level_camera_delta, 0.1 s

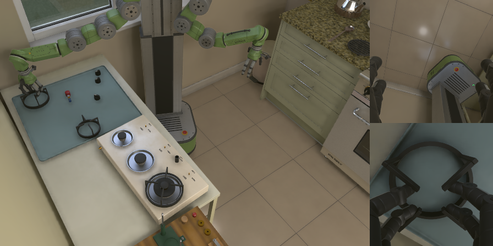R -836 1369 1413, 0 100 0, 97 0 -23, 40, tips 17 -28 145, 18 28 146, -18 29 146, -18 -28 146. L 457 1324 1627, 0 100 1, -61 1 -79, 126, tips 18 74 147, 18 -74 147, -18 -74 147, -18 74 147. Base. Camera 2235, 2 75 66, 100 -3 0

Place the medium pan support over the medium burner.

R504484494500500500485t502535484i500451473m500450472r500550472 L500500500 B500500500
